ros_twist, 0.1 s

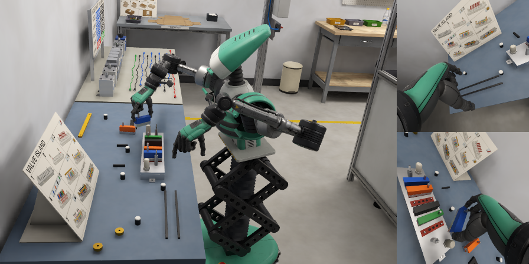R 469 -56 150, -1 1 -100, 89 45 -1, 49, tips 15 2 125, 15 88 122, 6 45 63, -10 43 56, -22 41 51. L 380 423 222, 0 0 -100, -100 -1 0, 59, tips 15 3 125, 15 -97 125, 6 -44 74, -10 -40 66, -21 -39 59. Base. Camera 713 1592 897, -27 -86 -44, -96 26 7

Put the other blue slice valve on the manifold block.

right_twist: {linear: {x: -0.036, y: 0.217, z: -0.007}, angular: {x: 0.00, y: -0.02, z: -1.15}}
right_gripper: {position: 0.033}
right_thumb: {thumb_x: 0.000, thumb_y: 0.000, thumb_z: 0.000}
right_index: {index_x: 0.000, index_y: 0.000, index_z: 0.000}
right_middle: {middle_x: 0.000, middle_y: 0.000, middle_z: 0.000}
right_ring: {ring_x: 0.000, ring_y: 0.000, ring_z: 0.000}
right_little: {little_x: 0.000, little_y: 0.000, little_z: 0.000}
left_twist: {linear: {x: 0.000, y: 0.000, z: 0.000}, angular: {x: 0.00, y: 0.00, z: 0.00}}
left_gripper: {position: 0.059}
left_thumb: {thumb_x: 0.000, thumb_y: 0.000, thumb_z: 0.000}
left_index: {index_x: 0.000, index_y: 0.000, index_z: 0.000}
left_middle: {middle_x: 0.000, middle_y: 0.000, middle_z: 0.000}
left_ring: {ring_x: 0.000, ring_y: 0.000, ring_z: 0.000}
left_little: {little_x: 0.000, little_y: 0.000, little_z: 0.000}
cmd_vel: {linear: {x: 0.000, y: 0.000}, angular: {z: 0.00}}
